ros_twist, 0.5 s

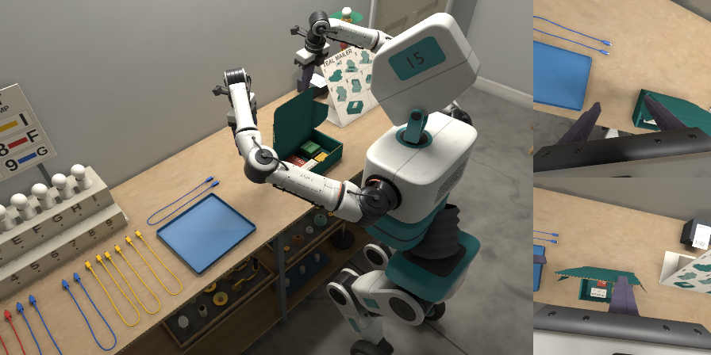R 548 -75 1058, 22 1 -98, 0 -100 -1, 0. L 548 221 977, 0 -9 -100, 40 -91 8, 100. Base. Camera -308 919 1858, 54 -48 -69, -71 -71 -6

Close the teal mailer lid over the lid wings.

right_twist: {linear: {x: -0.134, y: 0.002, z: -0.079}, angular: {x: -0.01, y: 0.00, z: 0.00}}
right_gripper: {position: 0.000}
left_twist: {linear: {x: 0.000, y: 0.000, z: 0.000}, angular: {x: 0.00, y: 0.00, z: 0.00}}
left_gripper: {position: 0.100}
cmd_vel: {linear: {x: 0.000, y: 0.000}, angular: {z: 0.000}}
